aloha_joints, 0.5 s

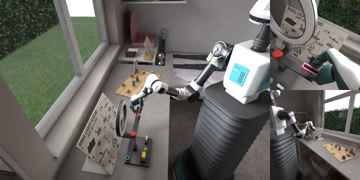R joints 24 4 102 1 -87 35, 559 -250 212, 14 29 -95, 87 -49 -2, 14, tips 17 30 126, 23 60 127, 6 58 126, -10 42 56, -22 41 51. Torso joints 451. Base. Camera 866 454 1002, -31 -72 -63, -90 42 -4
[0.425, 0.073, 1.786, 0.010, -1.517, 0.618, 0.14, 0.017, 0.030, 0.126, 0.023, 0.060, 0.127, 0.006, 0.058, 0.126, -0.010, 0.042, 0.056, -0.022, 0.041, 0.051, 0.451, 0.000, 0.000, 0.000]

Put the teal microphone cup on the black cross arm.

[0.446, 0.081, 1.805, 0.021, -1.556, 0.619, 0.45, 0.015, 0.018, 0.124, 0.023, 0.076, 0.126, 0.006, 0.076, 0.125, -0.010, 0.041, 0.063, -0.021, 0.040, 0.057, 0.451, 0.000, 0.000, 0.000]
